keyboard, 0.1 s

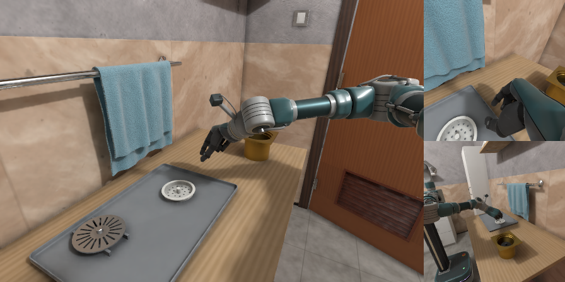R -19 312 612, -55 83 -6, -10 0 99, 12, tips 15 27 124, 16 66 125, 6 44 74, -10 40 66, -21 39 60. Base. Camera 418, 1 40 92, 100 -2 0

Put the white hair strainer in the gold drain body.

> a14 f11 s14 l1
